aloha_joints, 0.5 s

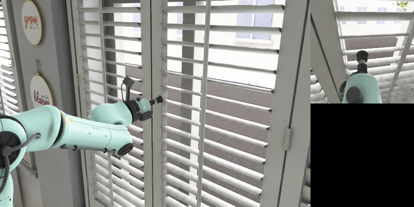R joints 24 2 32 115 -145 42 -45, 856 -11 1501, 95 -26 14, -29 -93 23, 40. Camera 151 -538 1772, 75 58 -31, 61 -79 -1
[0.428, 0.038, 0.554, 2.015, -2.538, 0.729, -0.790, 1.00]

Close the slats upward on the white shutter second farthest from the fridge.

[0.413, 0.095, 0.556, 1.962, -2.531, 0.743, -0.827, 1.00]
